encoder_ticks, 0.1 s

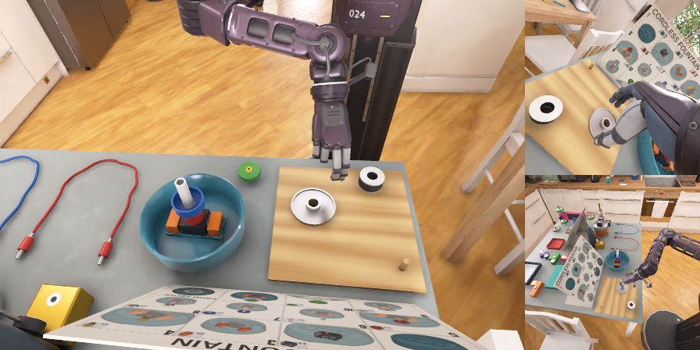R joints 88 32 -95 116 51 -71 72, 489 -3 970, 0 0 -100, 94 34 0, 60, tips 12 3 105, 20 76 106, 5 75 105, -8 34 56, -18 33 50. Torso joints 671. Base. Camera 922 28 1433, -60 -25 -76, -32 95 -6
3052,2415,966,3371,2626,1241,2866,60,12,3,105,20,76,106,5,75,105,-8,34,56,-18,33,50,671,0,0,2048

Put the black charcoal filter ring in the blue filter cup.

3062,2319,920,3394,2589,1200,2991,60,13,2,105,20,76,106,5,76,105,-8,33,56,-18,33,50,669,0,0,2048
